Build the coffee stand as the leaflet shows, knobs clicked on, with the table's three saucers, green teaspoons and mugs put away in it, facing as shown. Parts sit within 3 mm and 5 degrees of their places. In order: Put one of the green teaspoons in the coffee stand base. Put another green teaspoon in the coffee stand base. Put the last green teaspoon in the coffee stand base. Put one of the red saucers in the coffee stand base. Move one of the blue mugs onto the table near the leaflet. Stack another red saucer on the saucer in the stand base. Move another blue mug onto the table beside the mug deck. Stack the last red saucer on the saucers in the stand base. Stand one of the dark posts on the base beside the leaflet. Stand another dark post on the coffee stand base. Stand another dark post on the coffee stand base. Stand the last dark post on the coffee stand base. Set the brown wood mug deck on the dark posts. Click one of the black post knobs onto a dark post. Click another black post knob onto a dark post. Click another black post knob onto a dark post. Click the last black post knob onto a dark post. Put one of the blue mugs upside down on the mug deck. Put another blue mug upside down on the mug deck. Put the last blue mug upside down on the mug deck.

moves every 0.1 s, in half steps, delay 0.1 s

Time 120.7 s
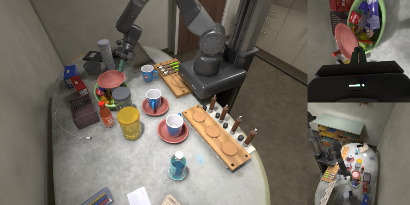C547 R446648451461575446544567560003e504518466

hold
R502498498498502500500
hold
hold
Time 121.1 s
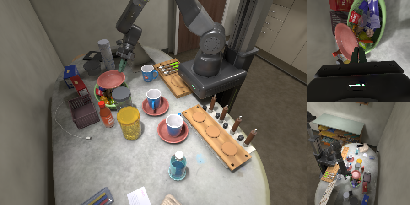C547 R446648450460574446544567560003e504518466

B497500500
B490501500
B480502500
B469503500
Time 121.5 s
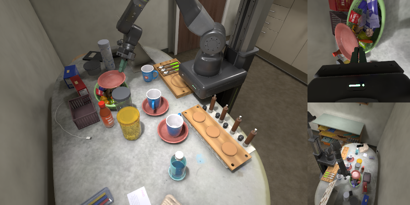C547 R449648451460574446544567560003e508517467

B459503501
B451504501
B444504501
B439505501
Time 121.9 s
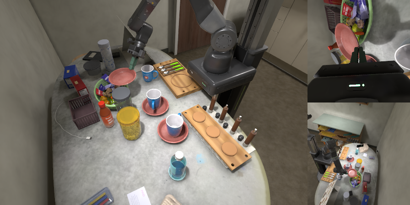C547 R467648458460574446544567560003e528517474

B436505501
B435505500
B435505500
B438505501
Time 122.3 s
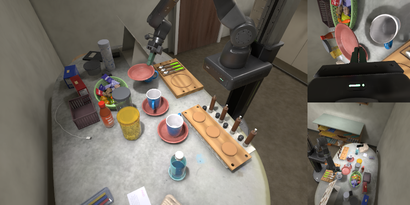C547 R494648467460574446544567560003e555518484

B442505501
B447504501
B454504501
B462503500
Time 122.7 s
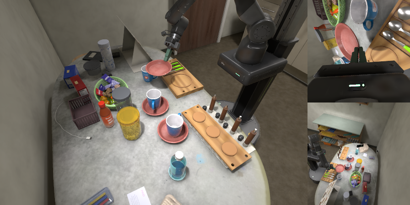C547 R518648475461574446544567560003e577518492

B472502500
B483501500
hold
hold
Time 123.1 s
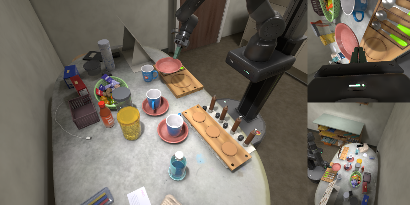C547 R528647479460574446544567560003e585518495

hold
hold
hold
B499500500
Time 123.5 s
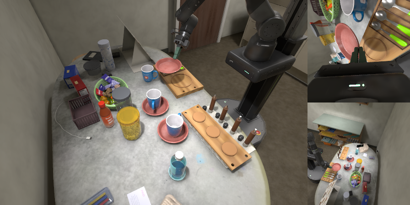C547 R528648479461574446544567560003e585518494

B491504500
B477510500
B464515500
B460516501
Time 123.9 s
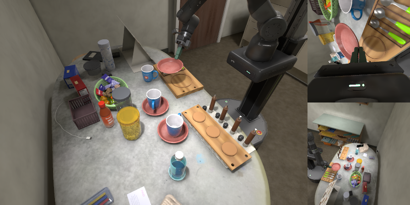C547 R534648479461574446544567560003e595517495

B465514501
B478509500
hold
hold
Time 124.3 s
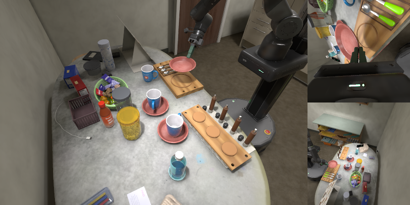C547 R550647479460574446544567560003e606518495

hold
hold
hold
hold
